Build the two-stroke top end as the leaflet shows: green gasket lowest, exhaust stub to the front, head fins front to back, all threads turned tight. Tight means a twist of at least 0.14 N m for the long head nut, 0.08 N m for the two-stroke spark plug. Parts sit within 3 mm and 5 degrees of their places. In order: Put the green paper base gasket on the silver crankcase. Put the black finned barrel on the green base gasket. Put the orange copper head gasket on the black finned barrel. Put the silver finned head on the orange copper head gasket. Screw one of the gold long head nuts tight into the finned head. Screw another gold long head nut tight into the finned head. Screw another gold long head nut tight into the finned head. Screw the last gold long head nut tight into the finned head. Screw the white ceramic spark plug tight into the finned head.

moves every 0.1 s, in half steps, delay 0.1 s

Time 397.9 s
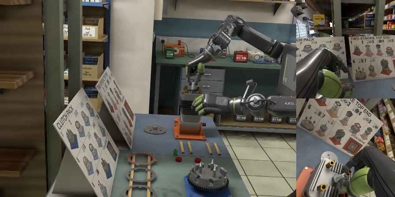C516 R558591648500600500401500513003t514534624i517559626m506544565r490541558l478540552e611529717 L554597570454563563586549515015t515474624i515432625m506457574r490460566l479461560e666569513

R502498502502418498500t501499500i499503499m500500507r500499503l501499505e506524560
R502498504500412500500i499500500r500500502
R502498502498412500500m500501504r500500502l500501503
R502500502498412500500l500500502
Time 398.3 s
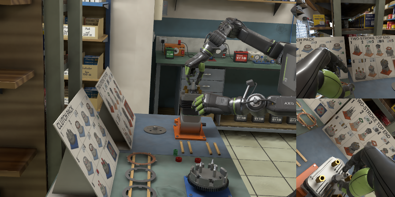C516 R559591648501600501407501464009t515530624i516565625m506543571r490540561l479539557e612533728 L554597570454563563586549515015t515474624i515432625m506457574r490460566l479461560e666569513

R502498502498414502500m500500502r500500502
R502498502500416502500r500500502l500500501
R502498502500414500500r500500502e482552488
R504500502500412500500r500500502
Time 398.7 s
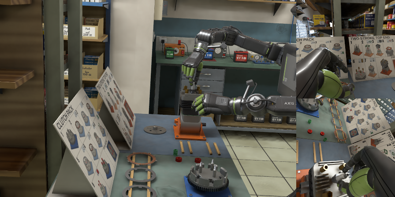C516 R559590648500600501446501416009t515530624i515564626m506543574r490541564l478539559e610545733 L554598570454563563586549515015t515474624i515432625m506457574r490460566l479461560e666569513

R504500500500406500500t500504501i500495500
R504500502500396500500e470528420
R504498502500408500500t500504500i501494500
R504496500500446500500t500506500i501494500
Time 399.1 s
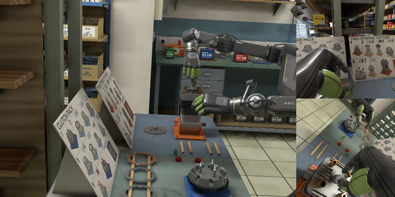C516 R559591648500600501513501401004t515532625i515560626m506543574r490540566l478539559e605554723 L554598570454563563586549515015t515474624i515432625m506457574r490460566l479461560e666569513

R504498502500478500500t500501500i501494500
R504498504500490502500
R502500504502510502500t500509497i501493497
R500500502502550500500t501515495i502488495m500500497r500500497l501500498
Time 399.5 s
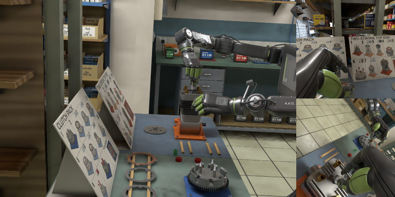C516 R559590648500600500538500408002t515533625i516557627m506543574r490541566l478539559e603554716 L554598570454563563586549515015t515474624i515432625m506457574r490460566l479461560e666569513

R500498504500580500500t501512496i501491496e520484572
R500496504498592502500t501510497i501493497m500500497r500500497l501501497
R500496504498592502500i501491497m500500497r500500497
R500496502498588502500t502510497i502489496m500500497l500500498
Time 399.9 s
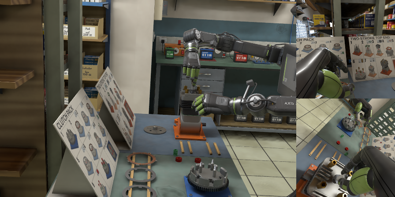C516 R559591648500600501490501400000t514535624i516557626m506543571r491540563l479539557e607551728 L554597570454562563586549515015t515474624i515432625m506457574r490460566l479461560e666569513

R500496502500586500500t503512496i502486495m500500497r499500497l500500498e520444516
R500496504500586500500t503514496i502485495m500500497l500500498
R500496504498586502500t504516495i503484494m500500497r500501497l500501498
R502496504498590502500i503483493m500500497l500501498e508440466
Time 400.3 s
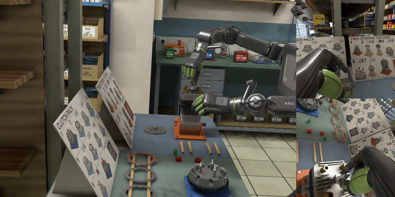C516 R559591648501600501433501426000t514535624i516556626m506544567r490540560l479540554e611540733 L554598570454562563586549515015t515474624i515432625m506457574r490460566l479461560e666569513

R502496504500592500500t503517494m500500497r500501498l500501498
R502496504500594500500t503514495i501485494m500501498r500501498l500501498
R504496504500588500500t503512497i502488496e494468428
R504494504500560500500t501504499i501496499m500500501r500500501l500500501
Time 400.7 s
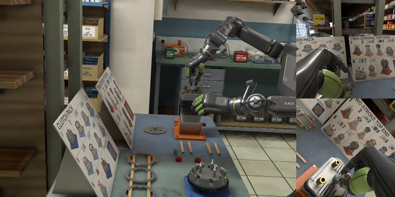C516 R558591648501600500401501484000t514535624i516556626m507544564r490542557l478541552e612530723 L554598570454563563586549515015t515474624i515432625m506457574r490460566l479461560e666569513

R504496504500528500500t500499500i500501500
R504496506500512500500t500497500i500503500
R504496504500502500500t500495500i499504500
R504498502500468500500t500494500i499506499m500500502r500500502l501498503
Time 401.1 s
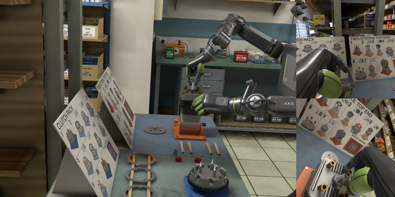C516 R558591648500600500401500513003t514533625i516559626m507544565r490542558l478541553e611527716 L554597570454563563586549515015t515474624i515432625m506457574r490460566l479461560e666569513

R502500500500432500500t501497500m500497504l500499503e504520552
R502500502500414500500t501500500i500503500m500499507r500499506l500500503
R502498502500410500500i499500500l500500503
R502498502500412500500i500499500m500501504r500499505l500500502
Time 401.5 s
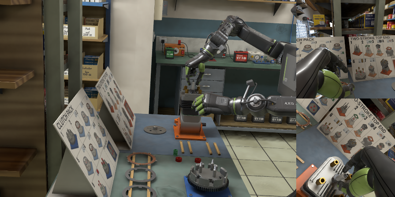C516 R559591648500600501404501473009t515529625i515565625m507542569r490541561l478540556e612531725 L554598570454562563586549515015t515474624i515432625m506457574r490460566l479461560e666569513

R502498502500414500500l500500502
R502500500498414500500m500501502
R502500502498414500500l501499502e480572502
R504500504500414500500
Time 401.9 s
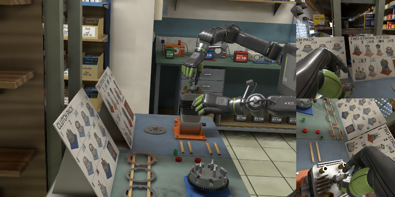C516 R559591648500600501439501421009t515530625i515564626m507543573r490540566l478540558e611542733 L554598570454562563586549515015t515474624i515432625m506457574r490460566l479461560e666569513

R504498504500414500500
R504498502500440500500
R504498500498474500500
hold
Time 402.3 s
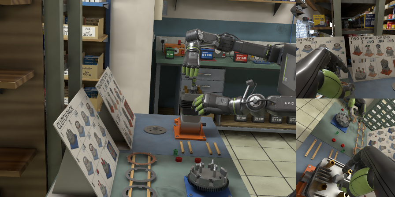C516 R559591648500600500488500401009t515530625i515564626m507544574r490540566l479539560e607553728 L554598570454563563586549515015t515474624i515432625m506457574r490460566l479461560e666569513

hold
R502498504
hold
R500498502502492502500
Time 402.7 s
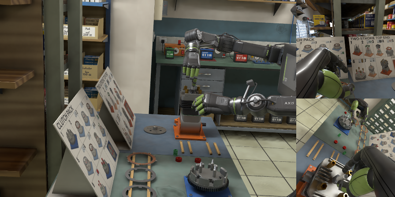C516 R559591648500600500493500400009t515530625i515564626m507544574r490540566l479539560e607553728 L555597570454563563586549515015t515474624i515432625m506457574r490460566l479461560e666569513

R502498502502470502500
R502500502502452502500t500506500i500495500
R502500502500444500500
R502498502500450500500t500506500i500494500
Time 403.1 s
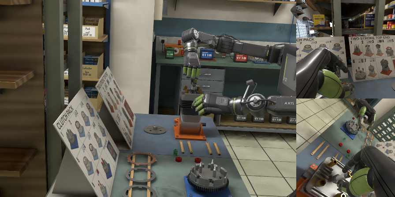C516 R559591648499600501513501401007t515531625i515563626m507544574r490540566l479539560e605555723 L554598570454563563586549515015t515474624i515432625m506457574r490460566l479461560e666569513

R504498502500468500500t500501500i501494500
R504498502500484500500t500502499i501497499
R504498502500490500500t500508498i501494498r500500499l500500499
R502498504500506500500t501515495i502489495m500500497r500500497l500500497e504492506
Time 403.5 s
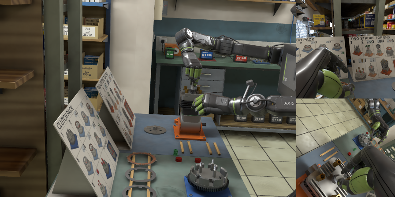C516 R559591648499600500538500407002t516533625i516558626m507544574r490540566l479539560e603556716 L554598570454563563586549515015t515474624i515432625m506457574r490460566l479461560e666569513

R502498502500546500500t501518494i502485494
R502498502500580500500t501516494i502487495m500500497r500500497l501500497
R502496504500592502500t501515495i502488496m500500497r500500497
R500496504500592502500t502515495i502487495m500500497l501501498e526462556
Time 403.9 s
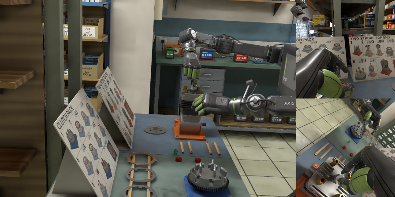C516 R559591648500600501509501400000t515536624i516557625m507544571r491540563l479539557e605554724 L554598570454562563586549515015t515474624i515432625m506457574r490460566l479461560e666569513

R500496502498590500500t503516494i503485494m500500497r500500497l500501498
R500496502498590500500m500500497l500500498
R500496502498588502500m500500497r499500497l500500498
R500496502498586502500m500500497r499501498l500501498e510442484
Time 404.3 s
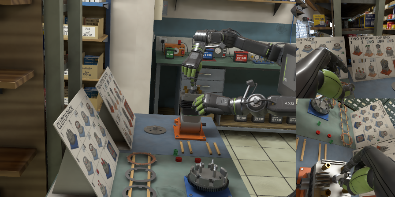C516 R559591648500600502446501416000t514536624i517557625m507544567r491540559l479540554e610545733 L555598570454562563586549515015t515474624i515432625m506457574r490460566l479461560e666569513

R502496502498590500500
R502496502500592500500t504516495m500501498r500501499l500501499
R502496502500594500500t504515495i501487495m500501498r500501499l500501499e496456434
R502494502498588500500t504512496i501490496m500500499
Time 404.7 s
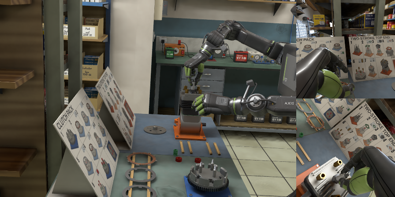C516 R559591648501600501406501467000t514536624i517557625m507545564r490541557l478541552e611534727 L554598570454562563586549515015t515474624i515432625m506457574r490460566l479461560e666569513

R502494504498560500500t501504499i500497499m500499501
R502494504500528500500t500499500i501501500r500499501l500499501
R502496504500512500500t500497500i500503500
R504496502500504500500t500496500i500504500
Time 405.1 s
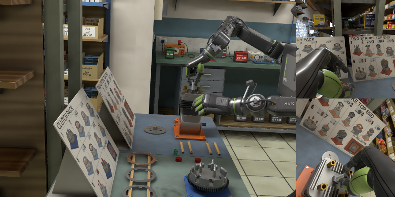C516 R558591648501600501401501511002t514534624i517558625m507544564r490541557l478541552e611530717 L554598570454562563586549515015t515474624i515432625m506457574r490460566l479461560e666570513

R504498500500468500500
R502500500502432500500i499502500m500500503r500500502l501500501e504520552
R502500504500414500500t501499500i499502500m500500506r500500504l500500503
R502498504500410500500m499500506r500499503l500499503e506536560
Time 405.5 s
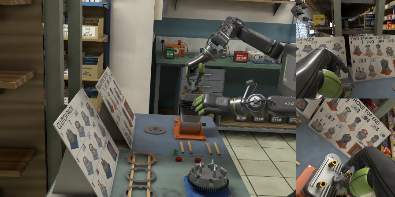C516 R558591648501600501401501489007t513531624i517562625m507544565r490540558l478541553e611531722 L554598570454562563586549515015t515474624i515432625m506457574r490460566l479461560e666569513

R502500504500412500500i499501500m499500502r500501504l500500503
R502498502500414500500m500500502r500501504l500500502
R504500500498414500500m500500502
R502498502498414500500r500500502l500500502
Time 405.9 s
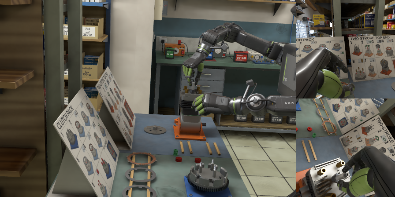C516 R559591648500600502427502431008t514530624i516564625m506544570r490541563l478540556e611540732 L554598571454563563586549515015t515474624i515432625m506457574r490460566l479461560e666569513

R502500504500414500500m500500502
R504500502500410500500t501504500i500497500m500500503r500500501l501499502e476540460
R504500502500402500500t501505500i500496500
R504498502500396502500t500505500i500495500l501499501
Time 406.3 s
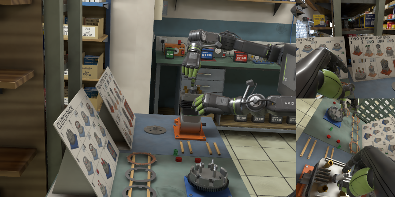C516 R558591648500600501483501401007t515531624i516563625m506544573r490541565l478540559e608551729 L554598570454563563586549515015t515474624i515432625m506457574r490460566l479461560e666569513

R504498500500422500500t500505500i500495500
R504498500500462500500t500499500i501495500
R504498502500484500500t500502499i501497500
Rt500509497i501495498m500500499
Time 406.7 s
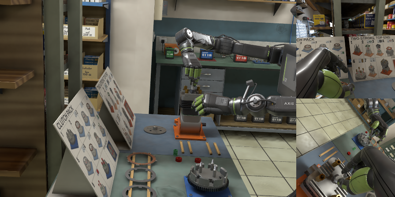C516 R558591648500600500537500407003t516533625i516558626m506544575r490541566l479539560e603555716 L554598570454563563586549515015t515474624i515432625m506457574r490460566l479461560e666569513

R502500504502526502500t500515496i501490496m500500497r500500497l500500497
R500498504502566502500t501519494i502486494e516486564
R502498504500588502500t501514496i502490496m500500497r500500497l501500497
R500498504498592502500t501510497i501492497m500500497r500500497l501501498
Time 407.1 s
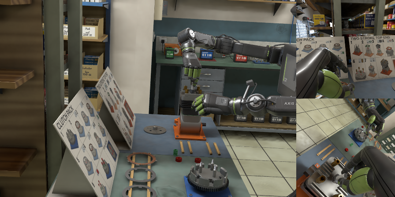C516 R559591648499600501518501402000t515535624i516557625m506544572r490541564l479539557e605554722 L554598570454563563586549515015t515474624i515432625m506457574r490460566l479461560e666569513

R500498502498590500500t502511496i502490496m500500497r500500497l501501498e524456544
R500496502498588500500t502513496i502487496m500500497r500500497l500500498
R500496502498586500500t502514495i502486495m500500497r500500497l500500498
R500496502498584500500t502513496i501488496m500500497l500500498
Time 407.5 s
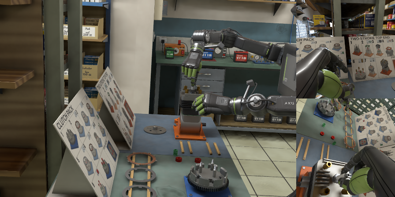C516 R559591648500600502453501412000t515536624i517558625m506544569r490540560l479540554e610545733 L555598570454562563586549515015t515474624i515432625m506457574r490460566l479461560e666569513

R500496502498586500500t503515495i502486495m500500497r500501498l500501498
R500496504500590500500t503516494m500500497e504444456
R502496504500594502500r499501498l500501499
R502496502500594502500t502514495i501488495m500501498l500501499
